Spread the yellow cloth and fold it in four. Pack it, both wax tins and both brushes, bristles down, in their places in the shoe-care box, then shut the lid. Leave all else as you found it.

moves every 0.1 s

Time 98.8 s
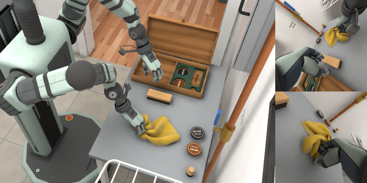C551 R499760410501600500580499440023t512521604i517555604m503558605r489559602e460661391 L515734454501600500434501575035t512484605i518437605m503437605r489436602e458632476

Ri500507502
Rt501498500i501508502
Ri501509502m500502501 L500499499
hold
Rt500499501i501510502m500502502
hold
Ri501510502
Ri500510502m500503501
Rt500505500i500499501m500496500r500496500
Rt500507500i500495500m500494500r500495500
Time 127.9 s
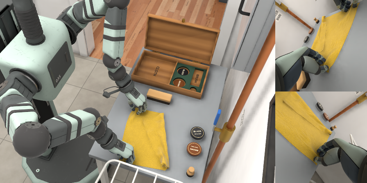C551 R489759376499600494598500478012t512526605i518552605m504550606r490551602e433667343 L500759428500600499415501553011t512474605i517450606m503449605r490449602e482650474

Rt501506500i500495500m500494500r500494500 Lt500494500i500507500m500505500r500505500
Rt501506500i500495500m500494500r500494500 Lt501494500i500507500m500505500r500505500
Rt501507500i500494500m500494500r500494500 L499503501501500500500t501494500i500508499m500505500r500505500
Rt501507500i500494500m500494500r500494500 Lt500494500i500508498m500506500r500505500
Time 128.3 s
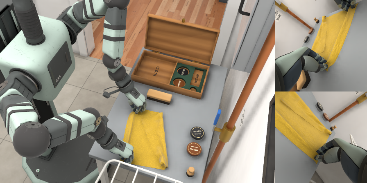C551 R489759376499600494598500478000t512532605i518546606m503543606r489543603e433667343 L500759428500600500415501553001t512469605i518457606m503455606r489455602e482650473

Rt501508499i500494499m500494499r500494500 Lt500498499m500506499r500505500
Rt501506499i500493498 Li500502499m500506499r500506500
Rt501508498i500496499m500497498 Lt501491498i499505499m501503499
Rt501513496i499494498m500496497 Lt501485496i499506498m501502498
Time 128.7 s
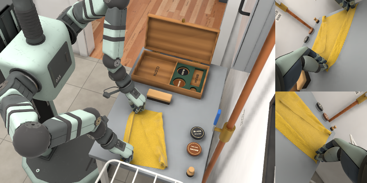C551 R489759376499600494598500478000t512532606i518544606m503542607r489538603e433667343 L500759428500600500415500553000t512470606i518458606m503458606r489461603e482650473

Rt502517495i499492497m501495497 Lt502482495i499508497m501503498
hold
R499501500 L500501501
R499496500 L500496501
R501486500 L502487500
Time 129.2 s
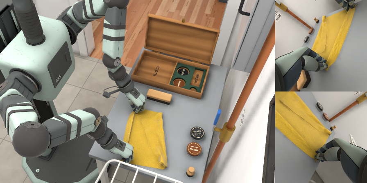C551 R489759375499600494598500478000t513534606i519544606m504543607r489538603e432667343 L500758428500600500415500553000t513468606i518457606m504457606r489461602e482650474

R503472501501498500500 L506473499t501485495
R504460500502496499500 L512461497500501500500
R506452499503494499500e472487494 L518454495
R511448498503493500500e473488495 L523451493500502500500
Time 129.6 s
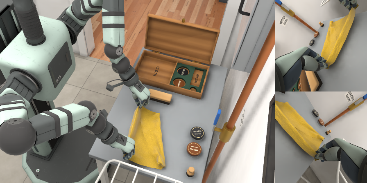C551 R491744375500600497599500483000t513534606i519545606m504543607r489538603e423660341 L505744426500600500416500554000t513468606i518457606m504458605r489461602e477641483

R514448496503494500500e479488499 L526450492
R518449495502495500500e487487503 L527451492500501501500
R522450493 L528451491
R526450492 L528452490
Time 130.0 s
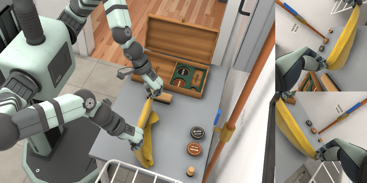C551 R499722372500600500600500490000t513534606i519545606m504543607r489538603e417655342 L516723422499600501417499555000t513468606i518457606m504458605r489461602e473636491

R528451491500500499500 L529452490
R529453490 L530454490
R529457490 L529458490
R529463490 L530464490500500499500
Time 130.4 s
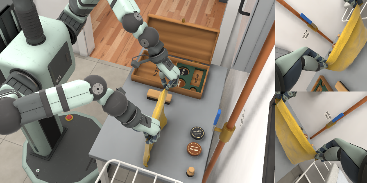C551 R511703368500600500600500491000t513534606i519545606m504543607r489538603e421648350 L529704418499600501417499555000t513468606i518457606m504458605r489461602e470635489

R530471490 L531471490
R530478489 L530478490
R529481489 L529482490
R524485491 L524486492
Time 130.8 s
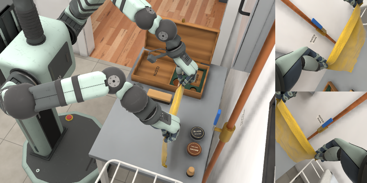C551 R524693363500600501600500491000t513534606i519545606m504543607r489538603e431646359 L542694413500600501417499556000t513468606i518457606m504458605r489461602e473639480

R517489495 L517489494
R509493497 L509493497
hold
L499499501
